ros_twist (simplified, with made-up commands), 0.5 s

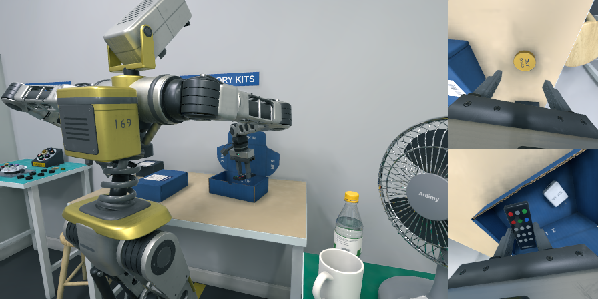R 529 -108 95, 16 -6 -99, 30 95 -1, 39. L 274 455 79, 34 -1 -94, 3 100 0, 86. Base. Camera -439 -567 415, 85 49 -19, 50 -87 -1

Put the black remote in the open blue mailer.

right_twist: {linear: {x: 0.029, y: -0.031, z: -0.133}, angular: {x: 0.01, y: 0.00, z: -0.13}}
right_gripper: {position: 0.035}
left_twist: {linear: {x: 0.000, y: 0.000, z: 0.000}, angular: {x: 0.00, y: 0.00, z: 0.00}}
left_gripper: {position: 0.086}
cmd_vel: {linear: {x: 0.000, y: 0.000}, angular: {z: 0.000}}
